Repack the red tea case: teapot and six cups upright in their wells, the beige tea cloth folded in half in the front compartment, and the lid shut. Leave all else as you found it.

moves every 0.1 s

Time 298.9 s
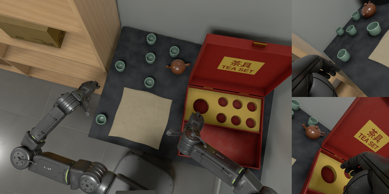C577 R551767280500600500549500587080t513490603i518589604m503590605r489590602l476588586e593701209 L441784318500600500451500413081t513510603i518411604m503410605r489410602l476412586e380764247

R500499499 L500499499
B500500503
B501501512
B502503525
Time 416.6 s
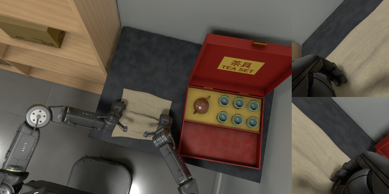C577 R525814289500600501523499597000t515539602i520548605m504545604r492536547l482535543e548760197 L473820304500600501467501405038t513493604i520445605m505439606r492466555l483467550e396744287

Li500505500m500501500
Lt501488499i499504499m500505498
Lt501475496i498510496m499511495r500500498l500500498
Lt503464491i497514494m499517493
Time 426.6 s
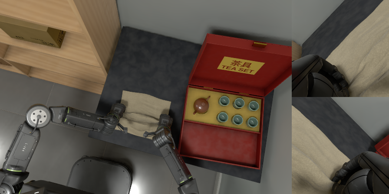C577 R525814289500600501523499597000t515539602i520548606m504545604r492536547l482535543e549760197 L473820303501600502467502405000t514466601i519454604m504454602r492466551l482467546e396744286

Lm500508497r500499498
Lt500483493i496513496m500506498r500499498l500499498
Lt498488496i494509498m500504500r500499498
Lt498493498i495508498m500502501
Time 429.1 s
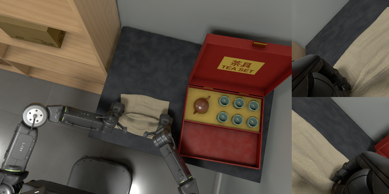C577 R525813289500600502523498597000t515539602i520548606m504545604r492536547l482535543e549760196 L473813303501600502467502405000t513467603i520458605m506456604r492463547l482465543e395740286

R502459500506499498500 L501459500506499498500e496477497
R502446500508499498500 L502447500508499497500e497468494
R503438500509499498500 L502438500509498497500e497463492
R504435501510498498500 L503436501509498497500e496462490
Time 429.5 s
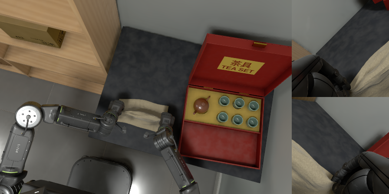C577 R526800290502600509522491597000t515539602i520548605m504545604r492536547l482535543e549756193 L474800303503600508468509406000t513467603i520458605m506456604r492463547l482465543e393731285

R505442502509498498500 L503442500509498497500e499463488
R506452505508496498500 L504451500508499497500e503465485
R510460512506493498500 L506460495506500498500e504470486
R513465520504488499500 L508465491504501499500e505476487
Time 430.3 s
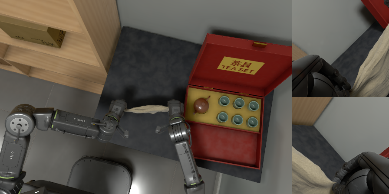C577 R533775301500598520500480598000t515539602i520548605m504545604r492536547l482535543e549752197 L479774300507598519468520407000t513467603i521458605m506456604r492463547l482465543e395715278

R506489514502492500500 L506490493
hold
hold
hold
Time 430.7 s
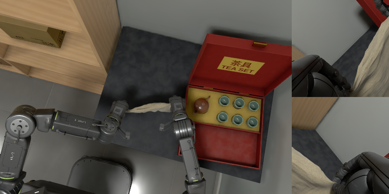C577 R535773304498598521495479598000t515539602i520548605m504545604r492536547l482535543e549752200 L481773299507598519468521408000t513467603i521458605m506456604r492463547l482465543e396714277

R499499499
hold
hold
hold
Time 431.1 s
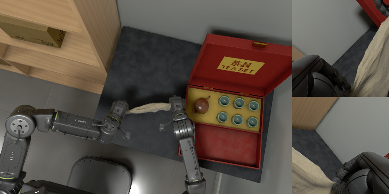C577 R535773304498598521495479598000t515539602i520548605m504545604r492536547l482535543e549752200 L481773298507598519468520408000t513467603i521458605m506456604r492463547l482465543e396714277

hold
hold
hold
hold
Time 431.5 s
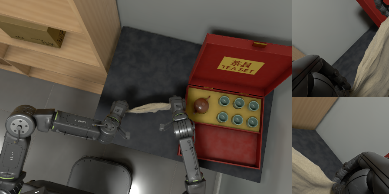C577 R535773304498598521495479598000t515539602i520548605m504545604r492536547l482535543e549752200 L481773299507598519468520408000t513467603i521458605m506456604r492463547l482465543e396714277

hold
hold
hold
hold
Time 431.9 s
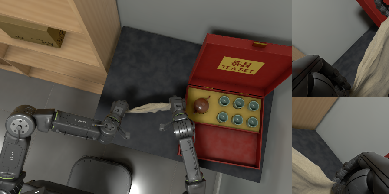C577 R535773304498598521495479598000t515539602i520548605m504545604r492536547l482535543e549752200 L481773299507598519468520408000t513467603i521458605m506456604r492463547l482465543e396714277

hold
hold
hold
hold
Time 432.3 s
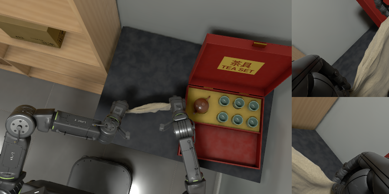C577 R535773304498598521495479598000t515539602i520548605m504545604r492536547l482535543e549752200 L481773299507598519468520408000t513467603i521458605m506456604r492463547l482465543e396714277

hold
hold
hold
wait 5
B500499499
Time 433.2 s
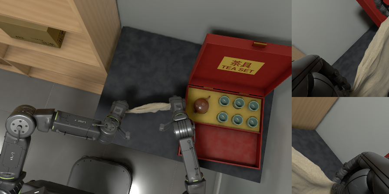C577 R535773304498598521495479598000t515539602i520548605m504545604r492536547l482535543e549752200 L481773299507598519468520408000t513467603i521458605m506456604r492463547l482465543e396714277

B501495491
B501488478
B502480462
B502472448
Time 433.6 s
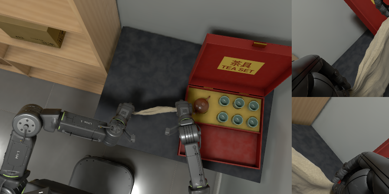C577 R544772297500598521500479598000t515539602i520548605m504545604r492536547l482535543e553752192 L490773294508598519463520410000t513467603i521458605m506456604r492463547l482465543e406714277

L502499497 B502466436
B502461428
B502459424
B502459423
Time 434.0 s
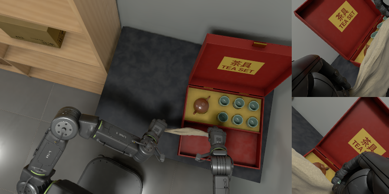C577 R580773266504598521520479596000t515539602i520548605m504545604r492536547l482535543e567752162 L526773274511598517446520419000t513467603i521458605m506456604r492463547l482465543e439713274

B502461426
B502464432
B502469442
B502475454
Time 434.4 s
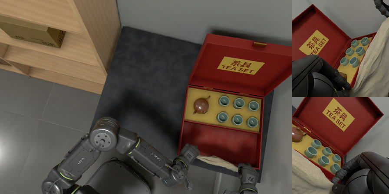C577 R605773233507598520536478591000t515539602i520548605m504545604r492536547l482535543e575752130 L554773250514598515432520430000t513467603i521458605m506456604r492463547l482465543e470713265

L497499501500500499500 B502483468
B501491483
hold
hold
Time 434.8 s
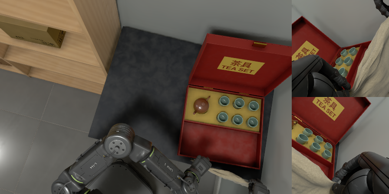C577 R614773217509598520543478588000t515539602i520548605m504545604r492536547l482535543e576752120 L565773238516598514427521435000t513467603i521458605m506456604r492463547l482465543e480713261

hold
hold
hold
hold
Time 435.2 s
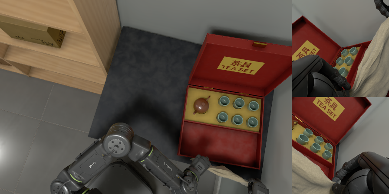C577 R614773217509598519543479588000t515539602i520548605m504545604r492536547l482535543e576752120 L564773238516598514427521435000t513467603i521458605m506456604r492463547l482465543e480714260

hold
hold
hold
hold
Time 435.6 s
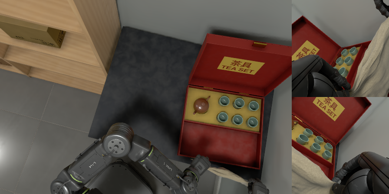C577 R614773217509598519543479588000t515539602i520548605m504545604r492536547l482535543e576752120 L564773238516598513427521435000t513467603i521458605m506456604r492463547l482465543e480713260

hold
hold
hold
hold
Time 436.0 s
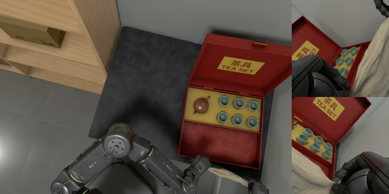C577 R614773217509598519543479588000t515539602i520548605m504545604r492536547l482535543e576752120 L564773238516598514427521435000t513467603i521458605m506456604r492463547l482465543e480713260

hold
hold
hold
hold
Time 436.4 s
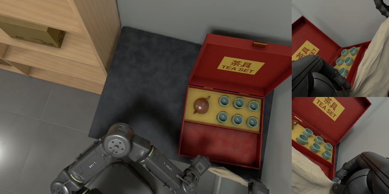C577 R614773217509598519543479588000t515539602i520548605m504545604r492536547l482535543e576752120 L564773238516598514427521435000t513467603i521458605m506456604r492463547l482465543e480713260

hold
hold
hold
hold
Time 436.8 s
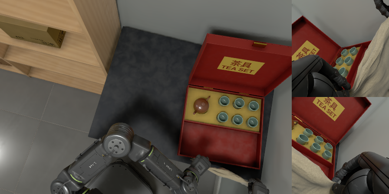C577 R614773217509598519543479588000t515539602i520548605m504545604r492536547l482535543e576752120 L564773238516598514427521435000t513467603i521458605m506456604r492463547l482465543e480713260

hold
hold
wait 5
R504499504500497500500 L501500496
R509500508500493500500 L503500492e508509498
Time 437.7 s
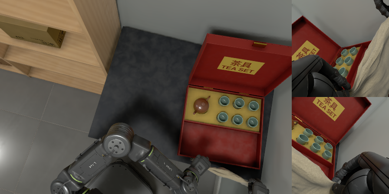C577 R614773217509598519543479588000t515539602i520548605m504545604r492536547l482535543e576752120 L564773238516598514427521435000t513467603i521458605m506456604r492463547l482465543e480714260

R514502513500490500500 L506502487e512516498
R517505516500488499500 L507505485e514521498
R515508515500489499500 L507509487e514522498
R512512512500491499500 L506513490501501499500e513523499
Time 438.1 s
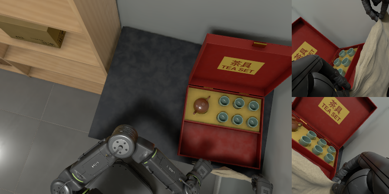C577 R619774221507598520533479592000t515539602i520548605m504545604r492536547l482535543e578753126 L567774234516598514427521435000t513467603i521458605m506456604r492463547l482465543e484718259

R507521507501495499500 L504521494e512530504
R504530504 L501531498e511536507
R502539508502499499500 L501539505501500498500e509545512
R502542514503500499500 L501543514502500498500e505545514
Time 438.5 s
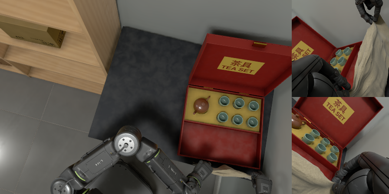C577 R621782224506598521528478593000t515539602i520548605m504545604r492536547l482535543e578756128 L568782233517598514427522436000t513467603i521458606m506456604r492463547l482465543e487728261

R503540523503500499500 L502540523502500498500e499545518
R504535530503500499500 L502536531502500498500e496541518
R504530535 L503531536502500498500e492533518
R504526538502500499500 L504528539502500498500e490523516
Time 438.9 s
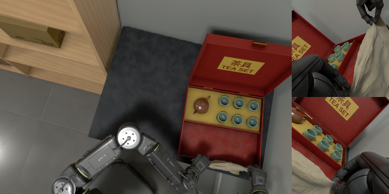C577 R623793230507597524528475593000t515539602i520548605m504545604r492536547l482535543e579761134 L570792240518597516427524436000t513467603i521458606m506456604r492463547l482465543e486740267

R505524539503500499500 L504526541502500498500i496510496
R505521540 L505523542502500497500
R505519541503500498500 L504520542
R505517541 L505518542502500498500i498512495
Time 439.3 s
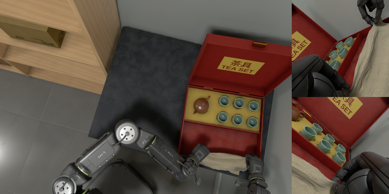C577 R625801244507596526527473592000t515539602i520548605m504545604r492536547l482535543e579765147 L572801253521596518428527437000t513466603i519457606m505459602r492463547l482465543e483746271

R505516541503501498500 L504517543502500498500t502487495
R505516540 L505516542502500498500e493512508
R505516537503501499500 L504517538502500498500t501488495m500503499e493511507
R504517532 L503517533502500498500t501489496
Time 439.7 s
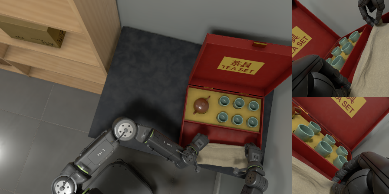C577 R628806257508595529528470591000t515539602i520548605m504545604r492536547l482535543e577768161 L574806266522596520428530437000t513462602i523459605m505459602r492463547l482465543e481749274

R503518527503500499500 L502519529502500498500
R502519522 L502520525502500498500m499504499
R501519519502500498500 L501520521t501489496
R500518515502501498500 L500518516501500498500i494511495
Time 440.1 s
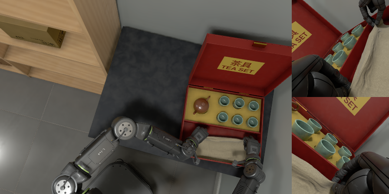C577 R629812264509595531527468591000t515539602i520548605m504545604r492536547l482535543e573771173 L576812274524595521429532438000t514461602i523459605m505459603r492463547l482465543e480754274

R499513509 L499512511m499505498
L499507506t501490495
hold
hold
